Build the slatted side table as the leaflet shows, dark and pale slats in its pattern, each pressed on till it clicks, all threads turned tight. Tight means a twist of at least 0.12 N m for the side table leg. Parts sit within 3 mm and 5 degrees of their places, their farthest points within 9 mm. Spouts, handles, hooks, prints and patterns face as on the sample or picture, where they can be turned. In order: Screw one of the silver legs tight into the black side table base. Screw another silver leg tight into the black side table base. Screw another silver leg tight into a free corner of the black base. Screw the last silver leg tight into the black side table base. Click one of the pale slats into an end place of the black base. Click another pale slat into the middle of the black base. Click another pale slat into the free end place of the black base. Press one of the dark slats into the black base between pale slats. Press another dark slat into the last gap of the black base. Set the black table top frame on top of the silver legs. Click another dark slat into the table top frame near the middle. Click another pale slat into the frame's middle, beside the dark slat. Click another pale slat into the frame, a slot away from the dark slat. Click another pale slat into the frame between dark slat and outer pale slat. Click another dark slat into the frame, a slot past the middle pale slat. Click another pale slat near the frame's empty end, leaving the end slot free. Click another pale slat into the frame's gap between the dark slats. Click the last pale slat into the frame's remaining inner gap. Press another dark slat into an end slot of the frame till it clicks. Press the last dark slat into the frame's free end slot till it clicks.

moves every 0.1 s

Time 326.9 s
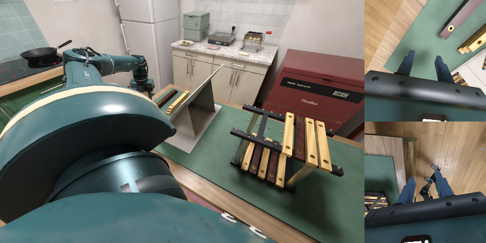C543 R626565194500600500474500403045e587522130 L448618416498600500600502491046e432540347 E557543

B494507492
B490513486
B486518479
B482523473
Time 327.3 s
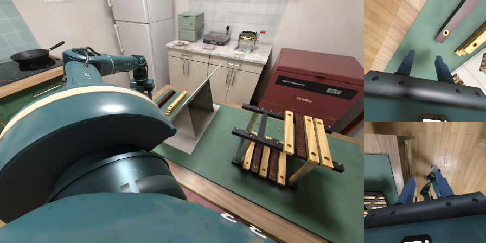C543 R626565194500600500474500403045e590522131 L448618416498600500600502491046e433540346 E557543

B479527469
B476531465
B474535462
B472537459
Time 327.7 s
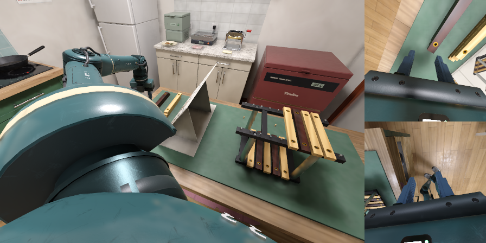C543 R626565194500600500474500403045e591522131 L448618416498600500600502491046e433540345 E557543

B471538457
B471539455
B471539456
B472538457
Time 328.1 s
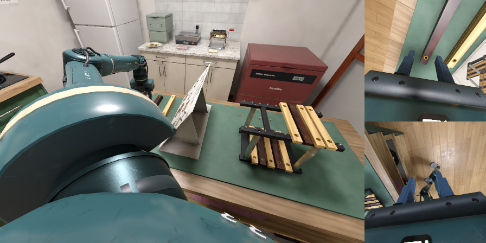C543 R626565194500600500474500403045e591522131 L448618416498600500600502491046e433540345 E557543

B473536459
B475534462
B477530466
B479526470
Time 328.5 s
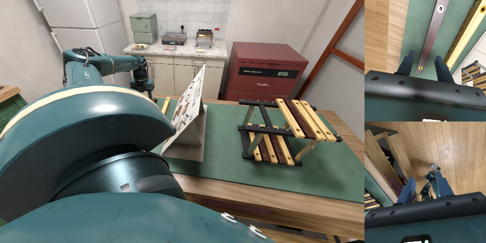C543 R626565194500600500474500403045e587522130 L448618416498600500600502491046e433540347 E557543

B482522474
B487518480
B491512486
B495507492
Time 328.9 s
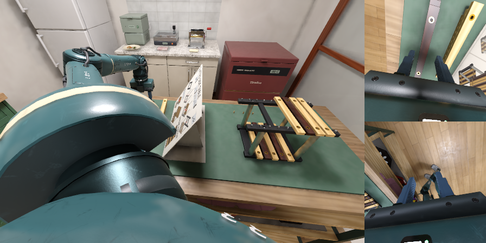C543 R626565194500600500474500403045e588522130 L448618416498600500600502491046e433540346 E557543

hold
hold
hold
hold
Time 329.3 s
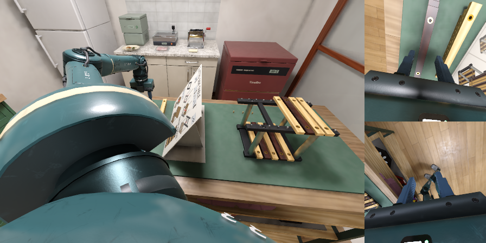C543 R626565194500600500474500403045e587522130 L448618416498600500600502491046e432540347 E557543

hold
L499509500500500500488
L498520501
L498528501
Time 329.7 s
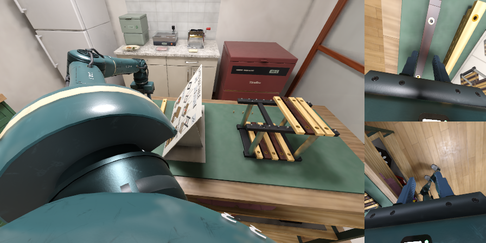C543 R626565194500600500474500403045e587522130 L448623416498600500600502491034e434541348 E557543

L498529501
L499526501
L499519501
L499510500
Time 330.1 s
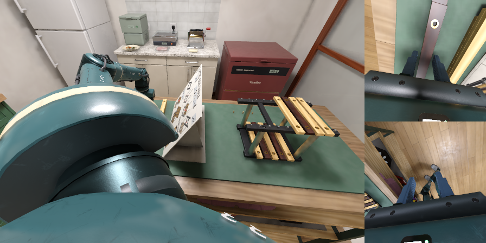C543 R626565194500600500474500403045e587522130 L447633416498600499600502491034e439544350 E557543

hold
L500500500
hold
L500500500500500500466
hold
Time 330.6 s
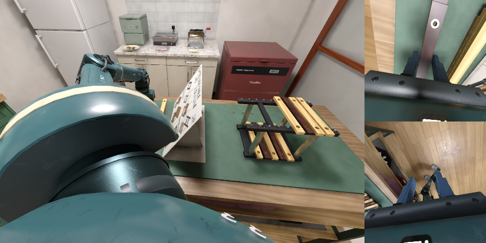C543 R626565194500600500474500403045e587522130 L447633416498600500600502491027e439545350 E557543

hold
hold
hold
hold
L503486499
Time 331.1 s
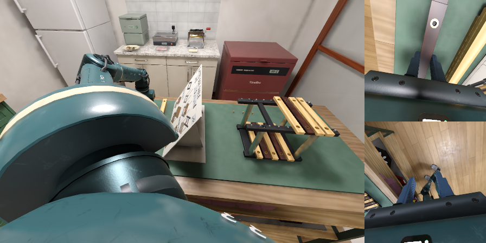C543 R626565194500600500474500403045e587522130 L447633416498600499600502491023e439545350 E557543

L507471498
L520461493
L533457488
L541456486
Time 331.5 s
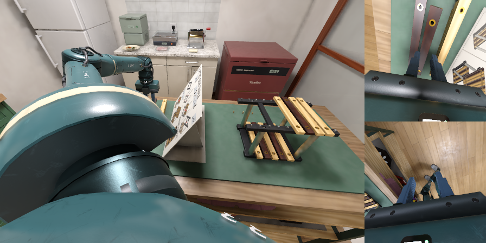C543 R626565194500600500474500403045e587522130 L457616413498600500600502491022e432540347 E557543

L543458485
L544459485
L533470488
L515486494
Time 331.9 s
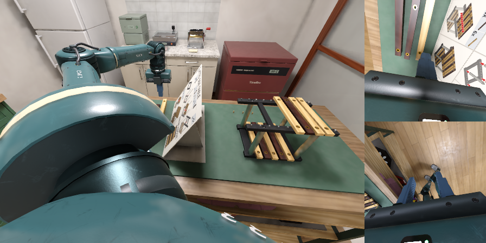C543 R626565194500600500474500403045e587522130 L472602408498600501600502492000e431539346 E557543

L503498499
hold
L499501500500500500530
L492510503500501500500
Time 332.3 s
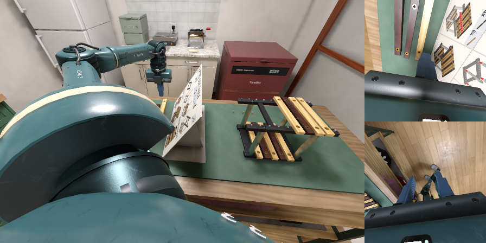C543 R626565194500600500474500403045e587522130 L472602408498600501600502491003e431539346 E557543

L484522508500502500500
L475535512500502500500
L471542514500503500500
L472538513500503500500
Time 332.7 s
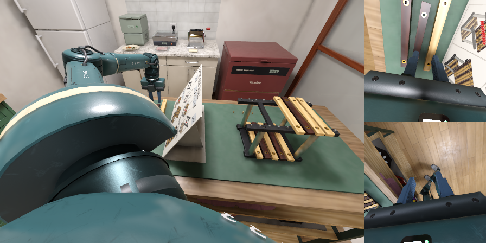C543 R626565194500600500474500403045e587522130 L463614412498600500599502488030e433540347 E557543

L479528509
L489515505501501500500
hold
hold
L500500500
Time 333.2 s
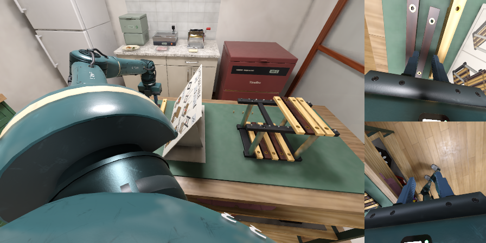C543 R626565194500600500474500403045e587522130 L458622415498600500599502486030e435541348 E557543

L500501500
L500509500
L500519500
L500528500499500500500
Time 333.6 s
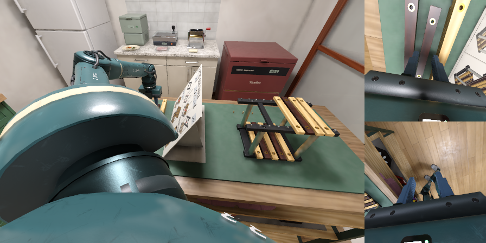C543 R626565194500600500474500403045e587522130 L458627415498600500599502486030e436542349 E557543

L501531500
L501528500
L500521500
L499512500
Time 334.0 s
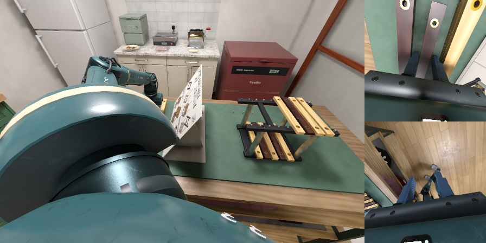C543 R626565194500600500474500403045e587522130 L458638414498600499599502486030e442547351 E557543

hold
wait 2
L501500500500500500470
hold
L500500500
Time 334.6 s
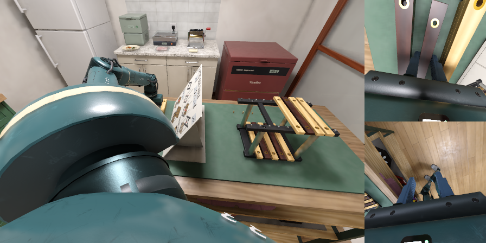C543 R626565194500600500474500403045e587522130 L458639414498600499599502486024e442547351 E557543

hold
hold
hold
L500484500
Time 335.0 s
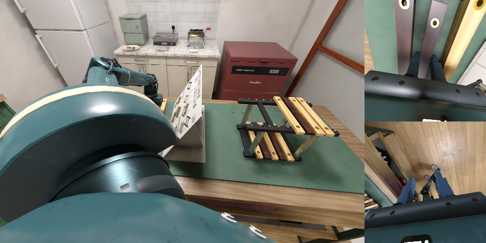C543 R626565194500600500474500403045e587522130 L458639414498600499599502486023e442547351 E557543

L502468500
L509453497
L518447493
L528447489
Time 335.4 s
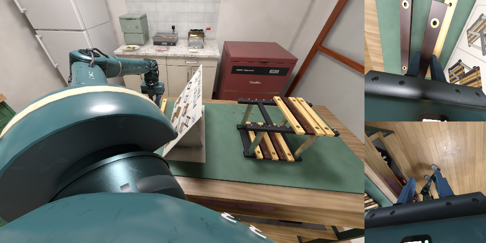C543 R626565194500600500474500403045e587522130 L463618413498600500599502486023e435541348 E557543

L536451486
L541454485
L542454485
L542455485
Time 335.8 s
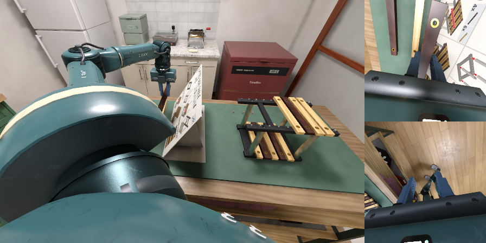C543 R626565194500600500474500403045e587522130 L480599407498600500599502486023e434539348 E557543

L542455485
L542455485
L542455485
Re500501500 L542455485500499500500e527495512
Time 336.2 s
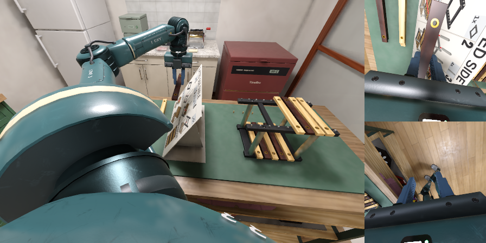C543 R626565194500600500474500403045e587522130 L496582401498600500599502487023e442539351 E557543

L540457486
L537463487
L533474488
L537486487
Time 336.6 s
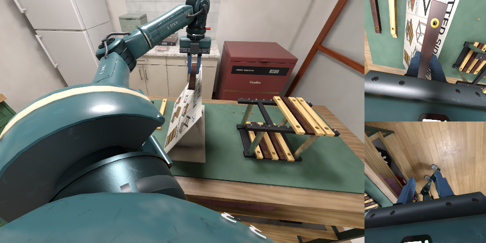C543 R626565194500600500474500403045e587522130 L513566395498600500599502488023e454536355 E557543

L544495484
L552503481
L556508480
L558513479
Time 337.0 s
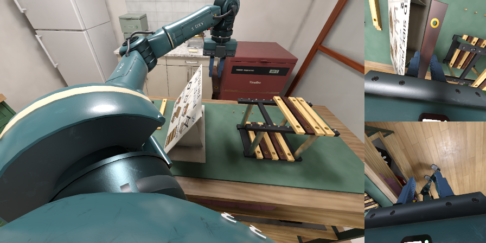C543 R626565194500600500474500403045e587522130 L532567388498600500599502488023e469536358 E557543

L558516479
L558518480
L558517480500499499500
L557517479
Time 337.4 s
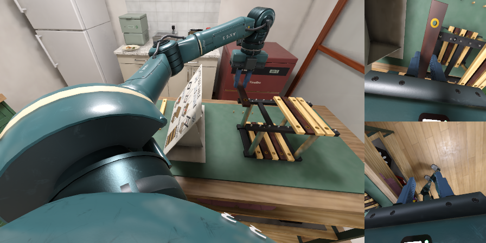C543 R626565194500600500474500403045e587522130 L560575378498600500599502489023e489537356 E557543

L556517479
L557517480
L555516481
L544513484
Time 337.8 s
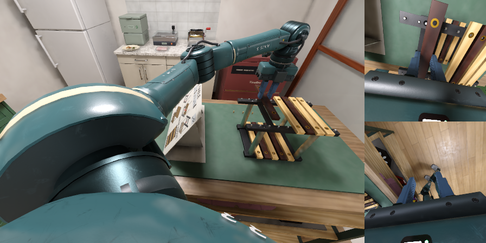C543 R626565194500600500474500403045e587522130 L583582369498600500599502488023e510538348 E557543

L532509488
L516504495
hold
L500499501
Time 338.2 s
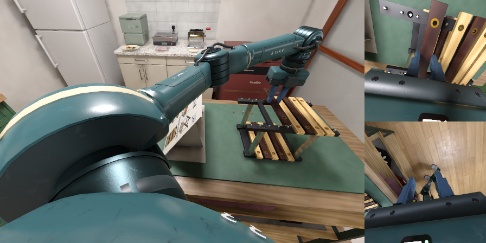C543 R626565194500600500474500403045e587522130 L589584367499600500599501488023e519538342 E557543

hold
hold
L500510500500499500500
L500519501
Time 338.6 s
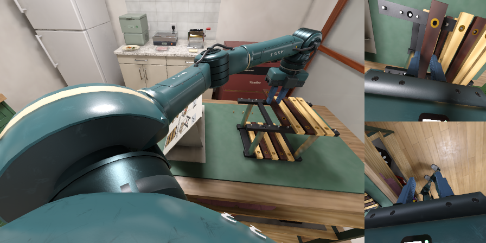C543 R626565194500600500474500403045e587522130 L589585367499600500599501489023e519539342 E557543

L500520502
L500514501
L500511500
L500509500
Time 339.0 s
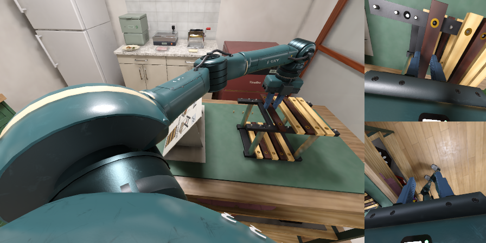C543 R626565194500600500474500403045e587522130 L589592367499600500599501489023e519542342 E557543

L500506500
hold
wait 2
L500501500
L500504500
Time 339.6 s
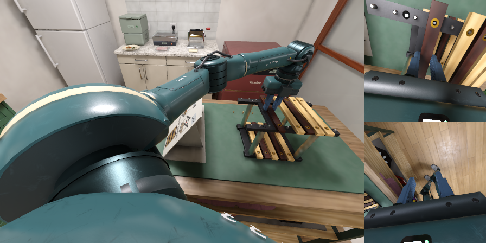C543 R626565194500600500474500403045e587522130 L589593367499600500599501489023e519543342 E557543

L500507500
L500510500
L500512500
L500514501
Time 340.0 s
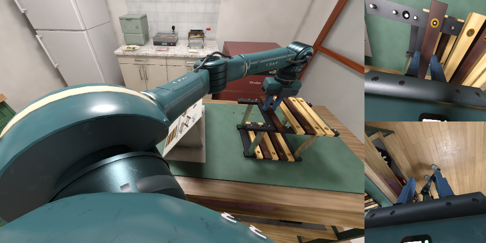C542 R626565194500600500474500403045e588522131 L589594367499600501599501489023e519543342 E557543

L500514500
hold
hold
L500509500500500501510
L500504500500500501508
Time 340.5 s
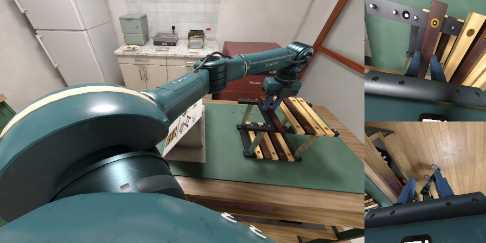C542 R626565194500600500474500403045e588522131 L589595367499600501599501489027e519544342 E557543

L501499501
hold
hold
hold
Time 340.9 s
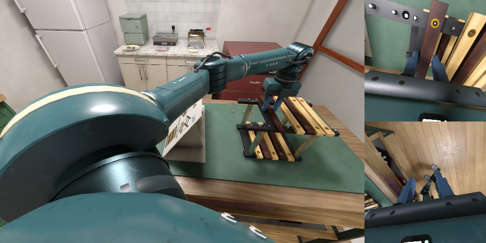C543 R626564194500600500474500403045e587522130 L589595367499600501599501489031e519543342 E557543

L500500500
hold
hold
hold
L499486500500500500515
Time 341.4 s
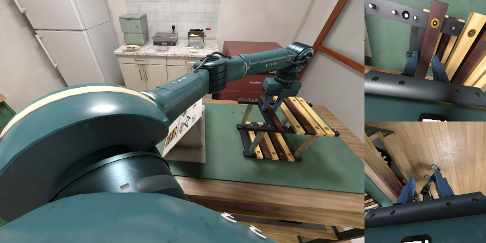C543 R626565194500600500474500403045e587522130 L589595367499600501599501489031e519543342 E557543

L495473502
L480466509
L464470516
L452475522
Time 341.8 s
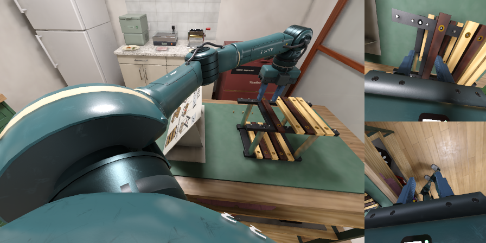C543 R626565194500600500474500403045e587522130 L583584370499600501599501489046e511539348 E557543

L447480524
L445482525
L445482525499499501500
L446483524
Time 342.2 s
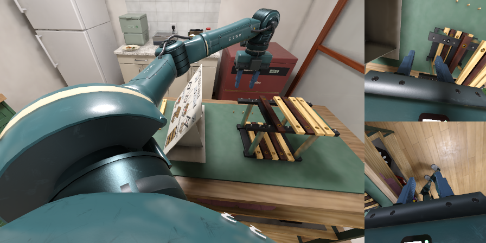C543 R626565194500600500474500403045e587522130 L558574381499600501600501490046e491537355 E557543

L446483524
L446484524
L445486525
L444491526
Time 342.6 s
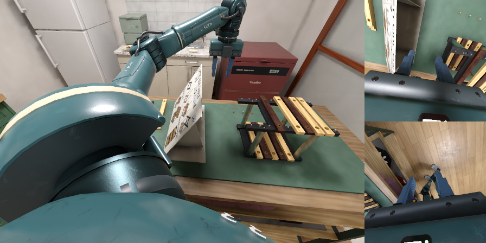C543 R626565194500600500474500403045e587522130 L536567392499600500600501491046e474536358 E557543

L444496526500499500500
L445500525
L449503523
L458512518
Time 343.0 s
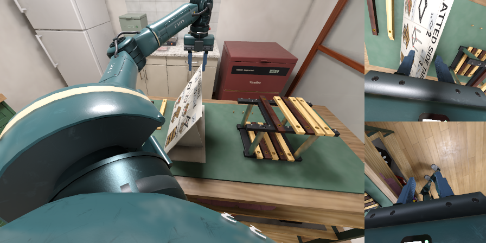C543 R626565194500600500474500403045e587522130 L513566402499600500600501491046e459536357 E557543

L467522514
L469535514
L467543516
L465547516
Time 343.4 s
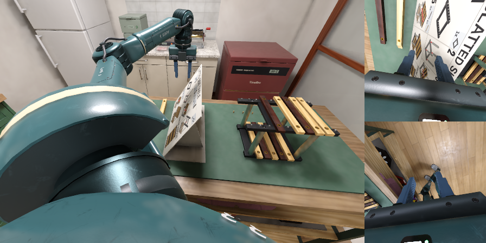C543 R626565194500600500474500403045e587522130 L498579409498600500600502491046e450539354 E557543

L464548516
L464549516500499500500
L464548516
L464548516
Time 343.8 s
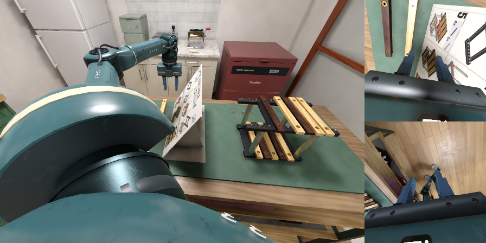C543 R626565194500600500474500403045e587522130 L483600416498600499600502492046e444542352 E557543

L466545515
L473537512
L481526509
L490513505
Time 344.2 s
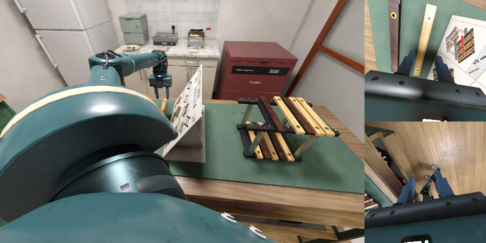C543 R626565194500600500474500403045e587522130 L472615420498600499600502492046e445545353 E557543

hold
L500500500
hold
L500502500500500500488
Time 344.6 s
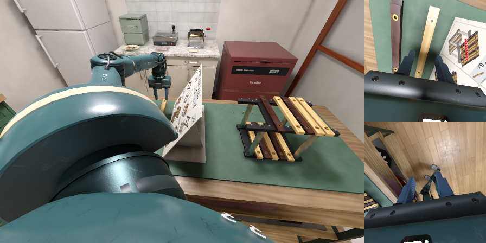C543 R626565194500600500474500403045e587522130 L470617421498600499600502492046e446545353 E557543

L500510500
L500520500
L500528501
L500531501
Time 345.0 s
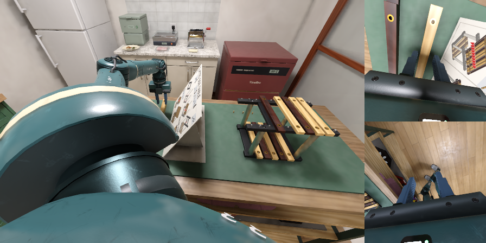C543 R626565194500600500474500403045e587522130 L470626421498600499600502491034e448548353 E557543

L501528500
L501521500
L500511500
hold
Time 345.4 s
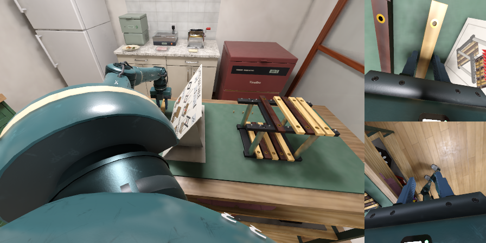C543 R626565194500600500474500403045e587522130 L470633421498600499600502491034e452552354 E557543

hold
hold
L500500500500500500466
hold
L500500500
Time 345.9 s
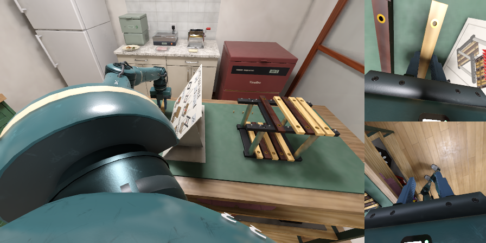C543 R626565194500600500474500403045e587522130 L470633421498600499600502491024e452552354 E557543

hold
hold
hold
L503484499
L507468497
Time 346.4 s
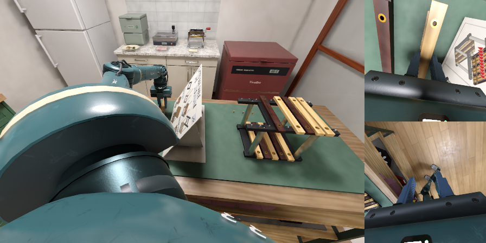C543 R626565194500600500474500403045e587522130 L471629421498600499600502491023e451551353 E557543

L515455492
L526450486
L533448483
L534449483500501500500
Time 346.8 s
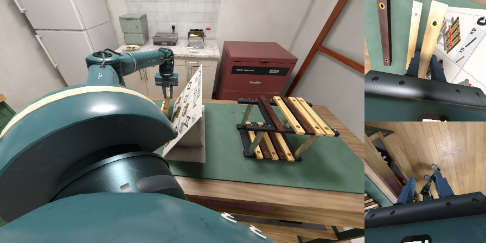C543 R626565194500600500474500403045e587522130 L482608415498600500600502491023e444544352 E557543

L534449483
Re500501500 L534450482e507491503
L535449482e512491505
L535449483
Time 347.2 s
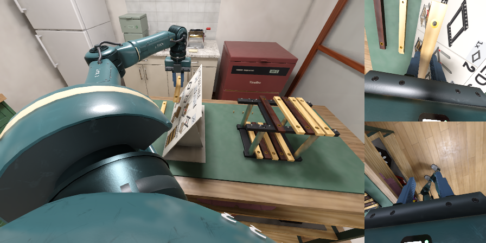C543 R626565194500600500474500403045e587522130 L495589409498600501600502491023e446540353 E557543

L535450483
L534452483
L532459484
L530470485
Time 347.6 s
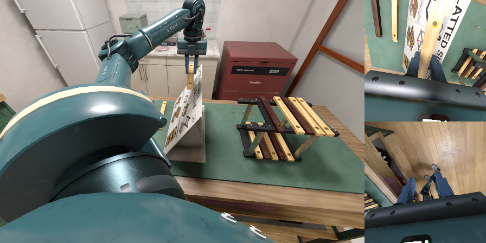C543 R626565194500600500474500403045e587523130 L510568401498600501600502491023e455537356 E557543

L535484483
L542495479500501500500
L549503475
L552507473e530499502
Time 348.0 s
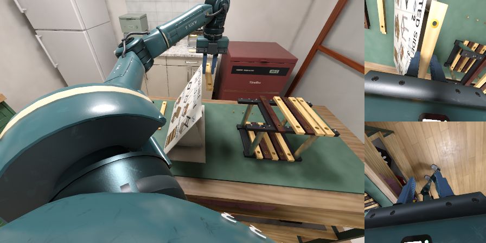C543 R626565194500600500474500403045e587523130 L526566393498600501600502491023e466536357 E557543

L553514473
L553519474
L553523473499501500500
L553523473
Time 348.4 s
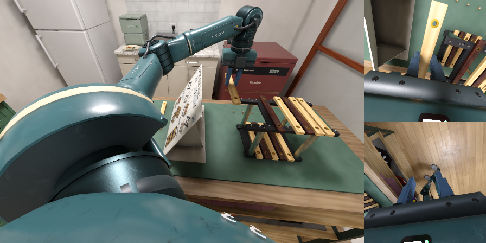C543 R626565194500600500474500403045e587523130 L551575380498600500599502490023e481538357 E557543

L553523473
L550521475
L541517479
L530512485
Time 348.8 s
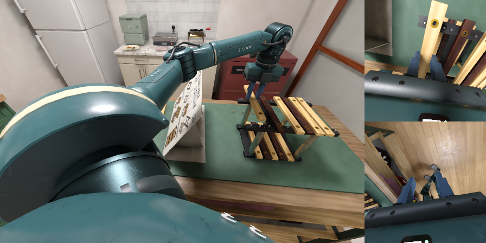C543 R626565194500600500474500403045e587523130 L570583370498600500599502490023e498541353 E557543

L515507492
L505502498
hold
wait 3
L499500500
